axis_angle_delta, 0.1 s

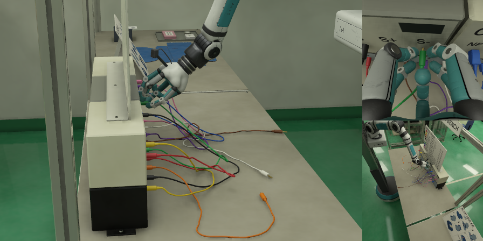R 639 -366 176, 74 4 -67, -50 -62 -60, 28, tips 0 -24 147, 23 -8 147, 12 16 146, 13 -17 93, -19 -7 146. Base. Camera 728 1259 716, -11 -93 -35, -99 12 0

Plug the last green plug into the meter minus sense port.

position: -0.6 0.0 -0.2; rotation: 0.03 -0.43 -0.90 2.8; gripper: 2.8; index: 0.0 0.0 0.0; middle: 0.0 0.0 0.0; ring: 0.0 0.0 0.0; little: 0.0 0.0 0.0
base: 0.0 0.0 0.0
